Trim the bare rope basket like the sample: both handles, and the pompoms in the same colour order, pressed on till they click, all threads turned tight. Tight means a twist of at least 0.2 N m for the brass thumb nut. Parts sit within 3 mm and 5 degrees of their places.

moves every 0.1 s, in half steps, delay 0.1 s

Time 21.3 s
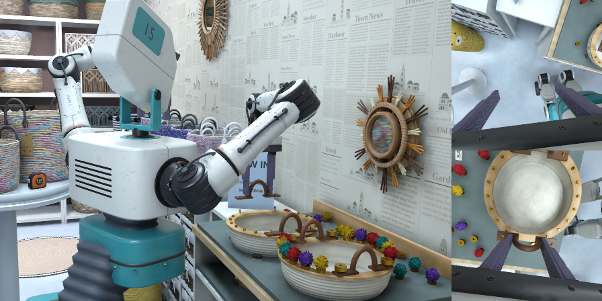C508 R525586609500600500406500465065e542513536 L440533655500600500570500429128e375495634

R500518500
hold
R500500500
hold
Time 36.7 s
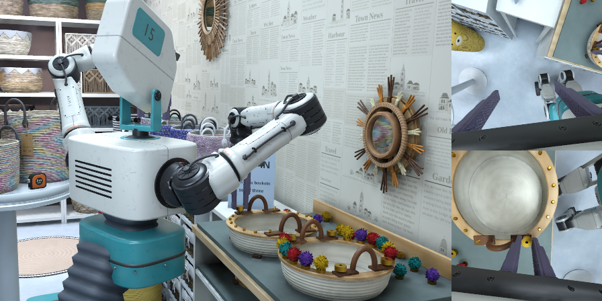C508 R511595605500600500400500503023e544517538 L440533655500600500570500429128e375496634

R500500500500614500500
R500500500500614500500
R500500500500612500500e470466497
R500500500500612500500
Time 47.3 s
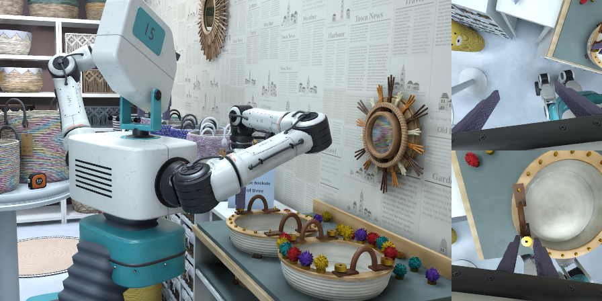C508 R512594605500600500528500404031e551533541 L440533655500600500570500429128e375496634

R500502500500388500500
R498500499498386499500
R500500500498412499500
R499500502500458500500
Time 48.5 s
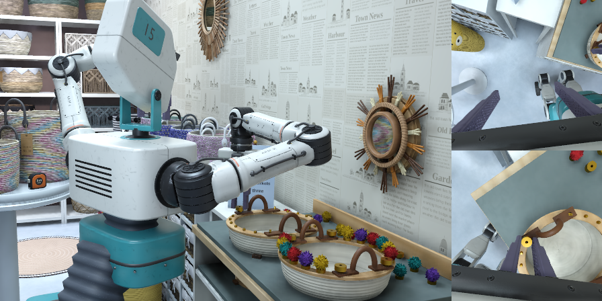C508 R511595605500600500594500466024e552539543 L440533655500600500570500429128e375496634

hold
R500500500500526500500e498486495
R500500500500572500500
R500500500500602500500
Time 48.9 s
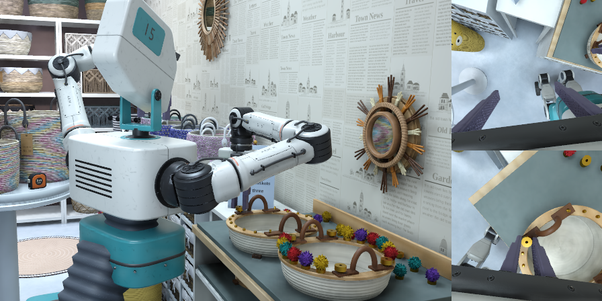C508 R511595605500600500582500443024e552536542 L440533655500600500570500429128e375496634

R500500500500612500500
R500500500500596500500
R500500500500566500500
R500500500500544500500e495484496
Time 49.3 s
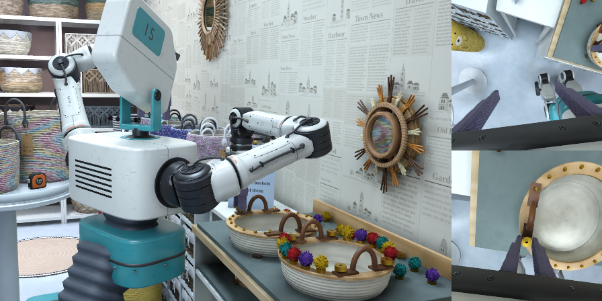C508 R511595605500600500526500404024e551533541 L440533655500600500570500429128e375496634

R500500500500538500500
R500500500500538500500
R500500500500538500500
R500500500500554500500
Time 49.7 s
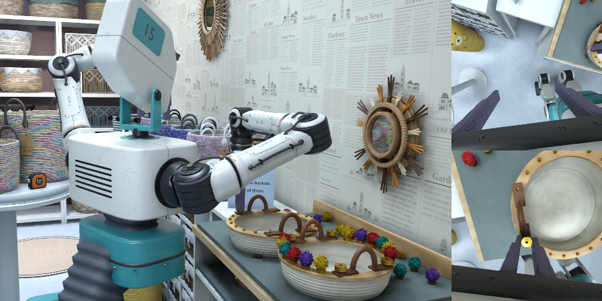C508 R511595605500600500497500400024e551531540 L440533655500600500570500429128e375496634

R500500500500584500500
R500500500500588500500
R500500500500564500500
R500500500500546500500e495486497
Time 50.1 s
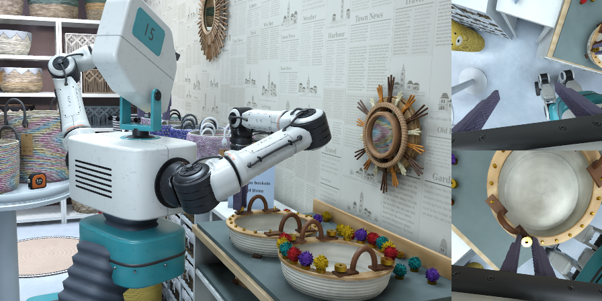C508 R511595605500600500444500417024e550528540 L440533655500600500570500429128e375496634

R500500500500538500500
R500500500500536500500
R500500500500538500500
R500500500500538500500
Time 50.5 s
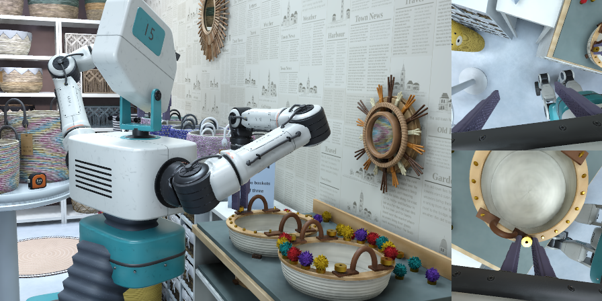C508 R511595605500600500422500438024e549526539 L440533655500600500570500429128e375496634

R500500500500538500500
R500500500500536500500
R500500500500536500500
R500500500500538500500e493486496
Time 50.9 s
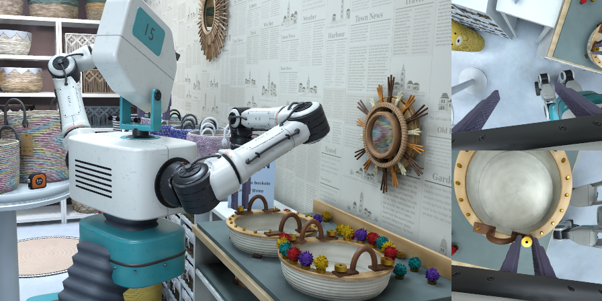C508 R511595605500600500407500463024e548524539 L440533655500600500570500429128e375496634

R500500500500538500500
R500500500500554500500
R500500500500584500500
R500500500499588502500
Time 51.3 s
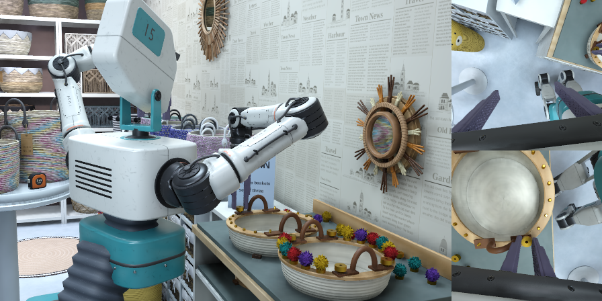C508 R511595605500600500400500508024e546521538 L440533655500600500570500429128e375496634

R500500500499564502500e488480497
R500500500500546500500
R500500500500540500500
R500500500500536500500
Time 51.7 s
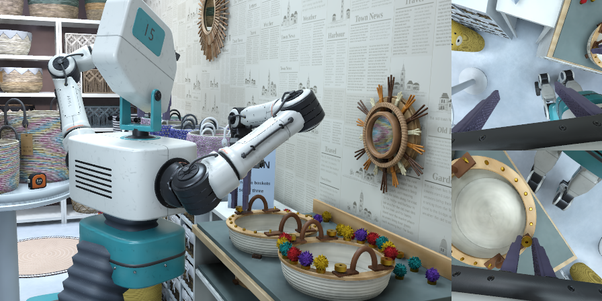C508 R511595605500600500412500548024e544517538 L440533655500600500570500429128e375496634

R500500500500536500500
R500500500500538500500
R500500500500538500500
R500500500500536500500
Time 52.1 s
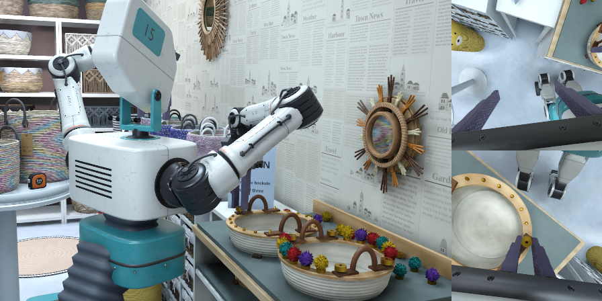C508 R511595605500600500429500571024e543515537 L440533655500600500570500429128e375496634

R500500500500536500500
R500500500500538500500
R500500500500538500500
R500500500500554500500
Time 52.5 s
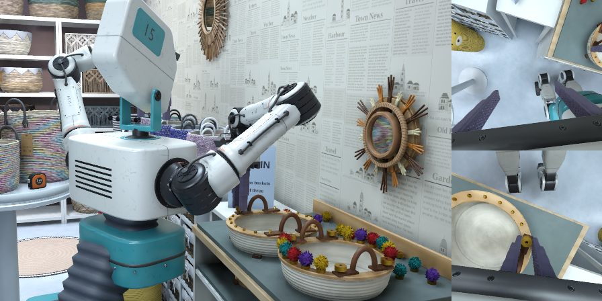C508 R511595605500600500453500588024e541513537 L440533655500600500570500429128e375496634

R500500500500584500500e477470498
R500500500500588500500
R500500500500564500500
R500500500500544500500
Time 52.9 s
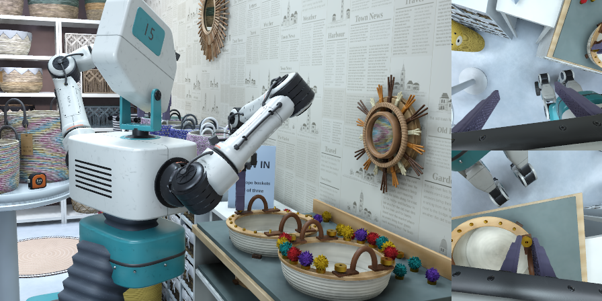C508 R511595605500600500508500600024e537508537 L440533655500600500570500429128e375496634

R500500500500538500500
R500500500500538500500
R500500500500538500500
R500500500500528500500
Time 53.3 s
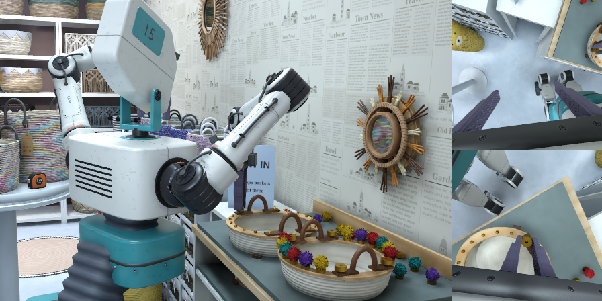C508 R511595605500600500537500593024e534505536 L440533655500600500570500429128e375496634

R500500500500512500500
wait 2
R500500500500500500510
R500500500500500500507
hold
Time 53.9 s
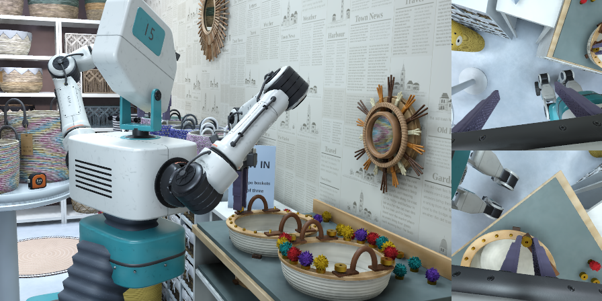C508 R511595605500600500542500591024e534505536 L440533655500600500570500429128e375496634

hold
R500500500500474500500
R500500500500428500500
R500496500500398500500
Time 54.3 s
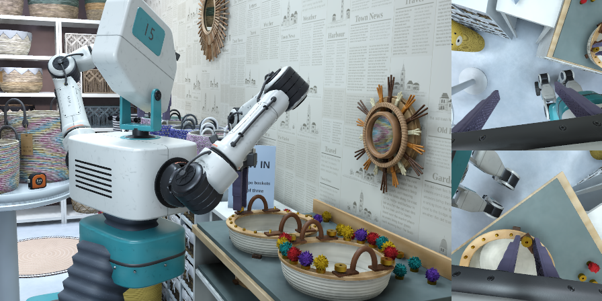C508 R511595605500600500527500596031e536507536 L440533655500600500570500429128e375496634

R500486500500390500500
R500482500500390500500e521522499
R500482500501390498500
R502486501501388498500
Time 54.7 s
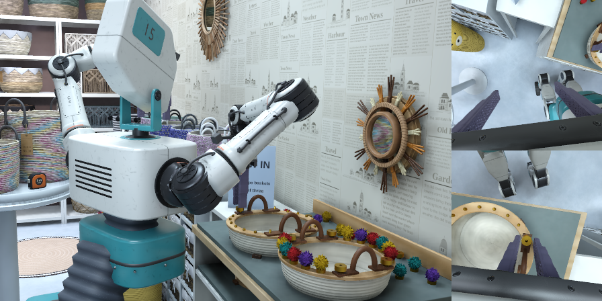C508 R511592605500600500446500584031e542513537 L440533655500600500570500429128e375496634

R500494500500388500500
R500498500500390500500
R500500500500390500500e515526505
R500500500500388500500
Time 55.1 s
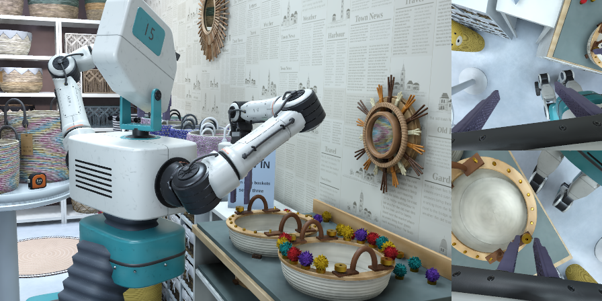C508 R512590605500600500401500515031e546520538 L440533655500600500570500429128e375496634

R500500500500388500500
R500500500500388500500
R500500500500388500500e508522506
R500500500500390500500
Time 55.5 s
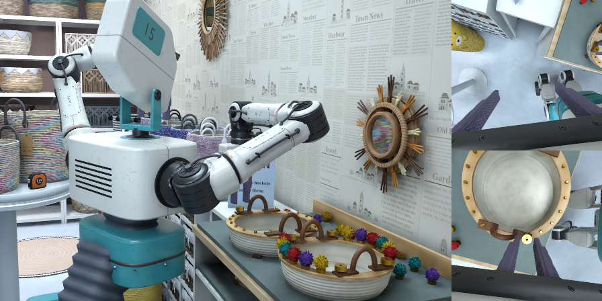C508 R511590605500600500424500435031e549526539 L440533655500600500570500429128e375496634

R500500500500390500500
R500506500500388500500
R500512500500388500500e509528509
R500518500500390500500e507524508
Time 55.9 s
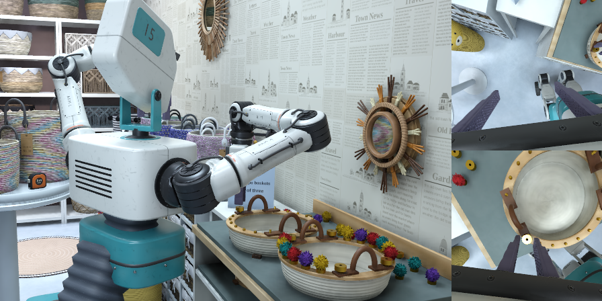C508 R512591605500600500500500400031e551532541 L440533655500600500570500429128e375496634

R500520500500390500500e508528506
R500516500501388498500e505526507
R500506500501388498500e504522506
R500502500500414500500
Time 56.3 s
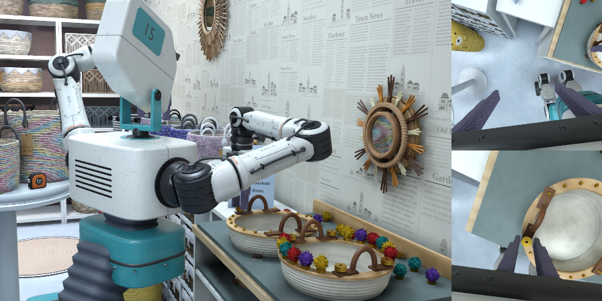C508 R512595605500600500575500434031e552538542 L440533656500600500570500429128e375496634

R500500500500460500500
hold
hold
R500500500500500500469
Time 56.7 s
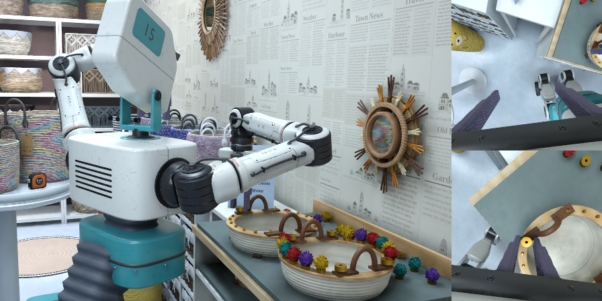C508 R512595605500600500591500458031e552539542 L440533655500600500570500429128e375496634

hold
hold
hold
hold
hold
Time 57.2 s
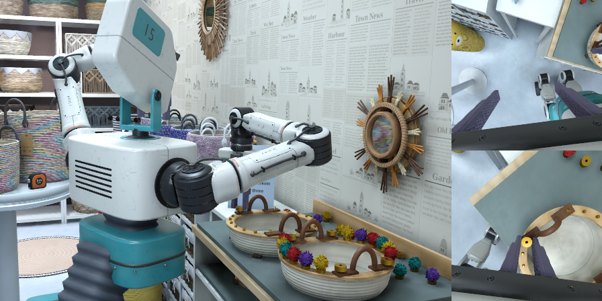C508 R512595605500600500591500458024e552539542 L440533655500600500570500429128e375496634

R500500500500508500500
R500500500500548500500
R500500500500592500500
R500500500500610500500e495478496
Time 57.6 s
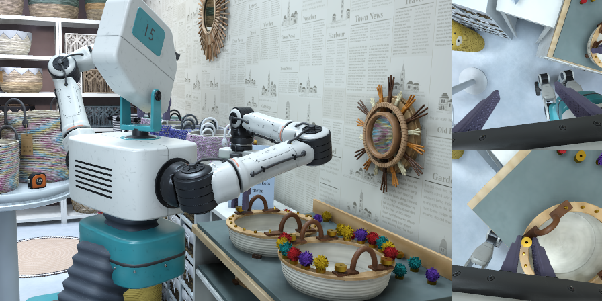C508 R512595605500600500577500436024e552537542 L440533655500600500570500429128e375496634

R500500500500614500500
R500500500500614500500e494476495
R500500500499614502500
R500500500499614502500
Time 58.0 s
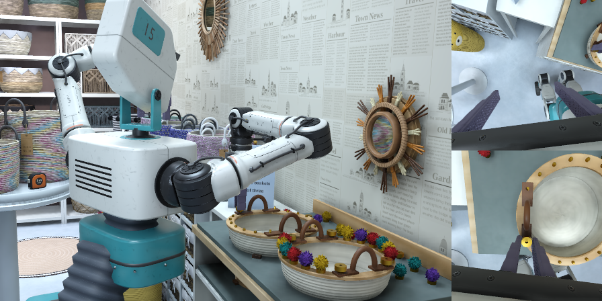C508 R512595605500600500501500400024e551532541 L440533655500600500570500429128e375496634

R500500500500612500500e489472495
R500500500498612499500
R500500500500614500500
R500500500500614500500
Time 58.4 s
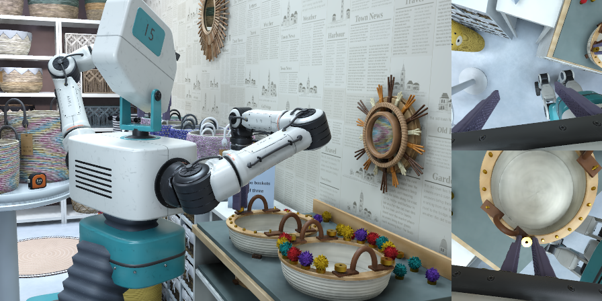C508 R512595605500600500424500435024e549527539 L440533655500600500570500429128e375496634

R500500500500614500500e487470494
R500500500500614500500
R500500500500614500500
R500500500500614500500
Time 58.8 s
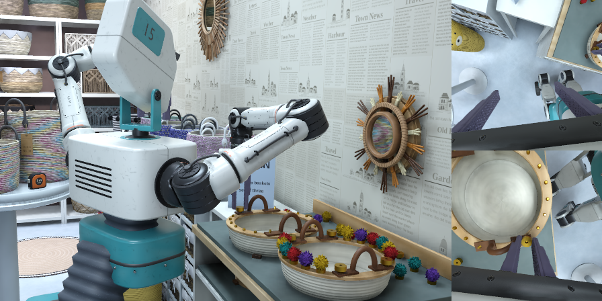C508 R512595605500600500401500516024e546521538 L440533655500600500570500429128e375496634

R500500500500614500500e480468495
R500500500500612500500
R500500500500612500500
R500500500500614500500
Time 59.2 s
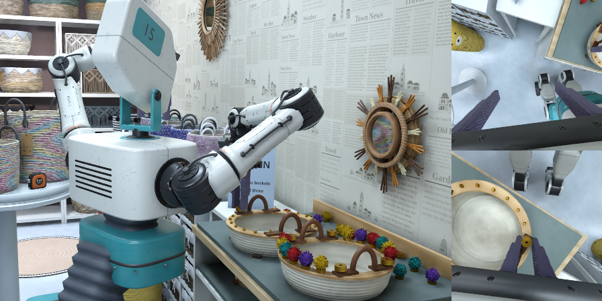C508 R511595605500600500449500586024e542514537 L440533655500600500570500429128e375496634

R500500500500614500500e472464498
R500500500500614500500
R500500500500606500500
R500500500500564500500
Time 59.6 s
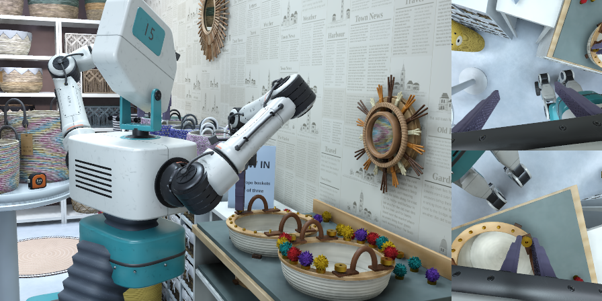C508 R511595605500600500533500595024e536507537 L440533655500600500570500429128e375496634

R500500500500522500500
hold
hold
R500500500500498500510
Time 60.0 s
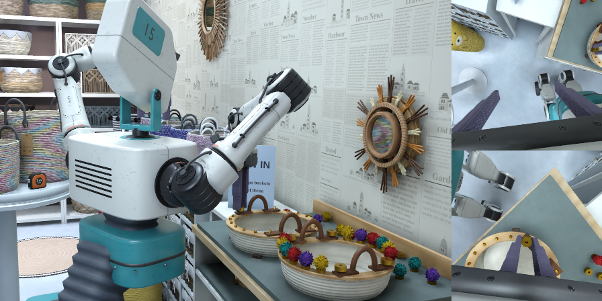C508 R511595605500600500550500586024e535506536 L440533655500600500570500429128e375496634

R500500500500498500507
hold
hold
R500500500500492500500
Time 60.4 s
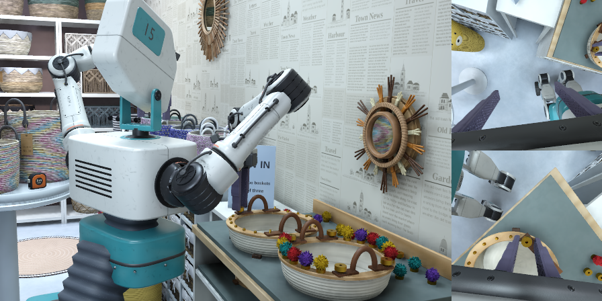C508 R511595605500600500550500587031e535506536 L440533655500600500570500429128e375496634

R500500500500452500500
R500500500500410500500
R501500498500390500500
R500498500500386500500e523528502
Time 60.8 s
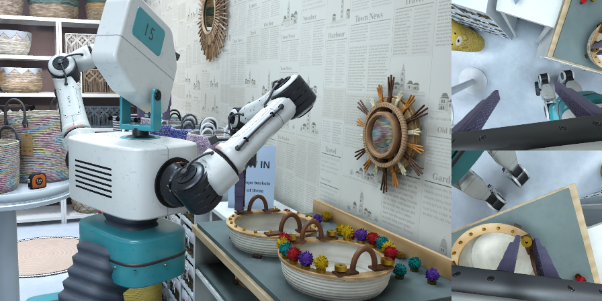C508 R511595605500600500494500600031e540512537 L440533655500600500570500429128e375496634

R500492500501386498500
R500484500501388498500
R500482500500388500500
R502482501500386500500
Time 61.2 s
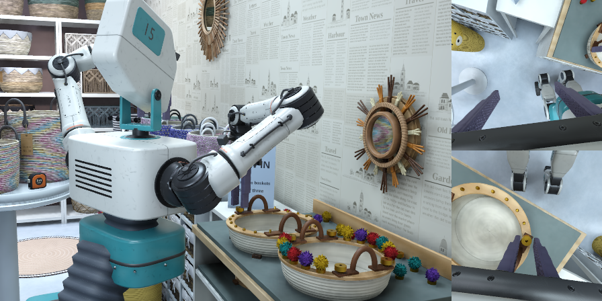C508 R511592605500600500420500560031e545517537 L440533655500600500570500429128e375496634

R500490500500386500500e513524504
R500498500500386500500e511522505
R500500500500386500500
R500500500500388500500
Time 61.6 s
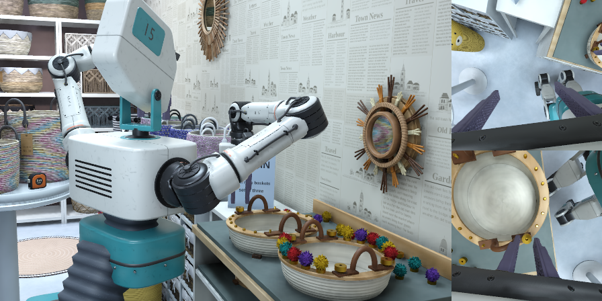C508 R512591605500600500403500476031e548523538 L440533655500600500570500429128e375496634

R500500500500388500500
R500500500500386500500
R500500500500386500500e508522506
R500504500500386500500
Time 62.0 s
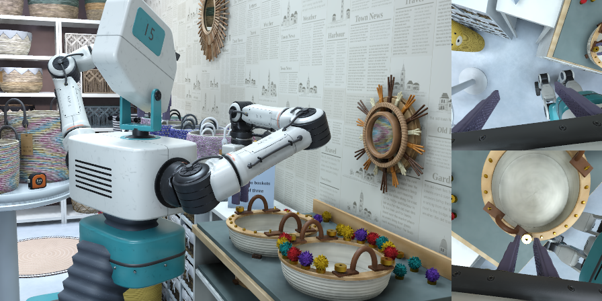C508 R512591605500600500455500410031e550529540 L440533655500600500570500429128e375496634

R500516500500386500500
R500530500500396500500
R500522500500436500500e505518504
R500506500500478500500
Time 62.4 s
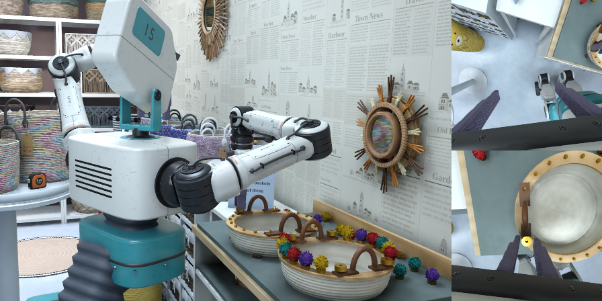C508 R512595605499600500525500403031e552536542 L440533656500600500570500429128e375496634

hold
R500500500
R500500500500500500469
hold
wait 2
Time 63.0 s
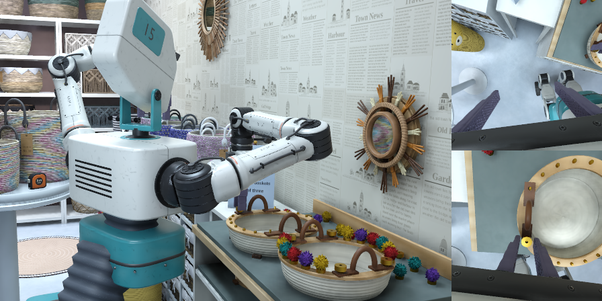C508 R512595605500600500526500404026e552535541 L440533655500600500570500429128e375496634

hold
hold
R500500500500508500500
R500500500500548500500
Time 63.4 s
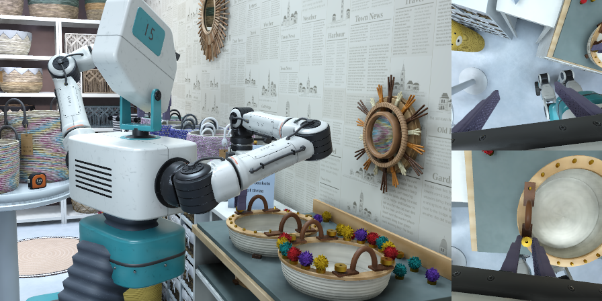C508 R512595605500600500524500403023e552535541 L440533655500600500570500429128e375496634

R500500500500592500500
R500500500498610499500e491472496
R500500500498612499500
R500500500500612500500
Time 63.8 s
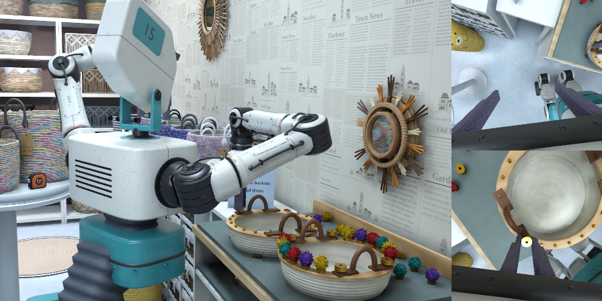C508 R512595605500600500449500414023e550530540 L440533655500600500570500429128e375496634

R500500500500612500500
R500500500500612500500
R500500500500614500500e487470494
R500500500500614500500
